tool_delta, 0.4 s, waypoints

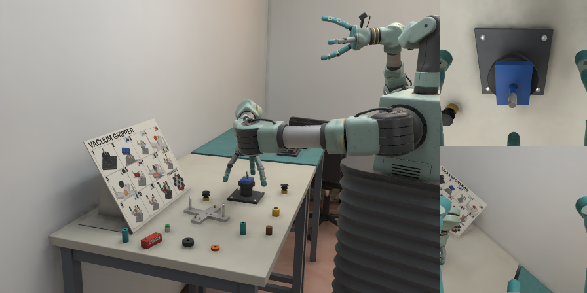R 388 -22 1557, -100 7 6, 5 -12 99, 142, tips 0 -82 147, 71 41 147, -71 41 147. L 102 466 1431, 0 100 -2, -98 0 -19, 142, tips 0 81 147, 70 -40 147, -70 -41 147. Base. Camera 538, 0 24 97, 100 -1 0

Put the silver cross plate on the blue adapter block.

R500500500500500500500 L501500488500500504494t500495499i495502500m503502499 B500500500
